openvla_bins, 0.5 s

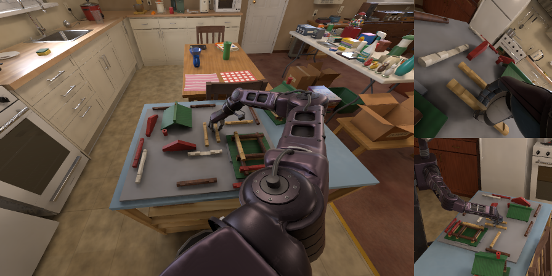R 48 -43 708, 0 65 76, -100 7 -6, 14, tips 13 26 105, 20 53 106, 5 53 106, -8 34 54, -18 33 49. Base. Head -45 49. Camera 1356, 0 -65 -76

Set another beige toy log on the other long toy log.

134 115 108 128 128 128 2 128 131 127 128 125 128 128 126 127 128 128 126 128 128 126 128 128 128 128 128
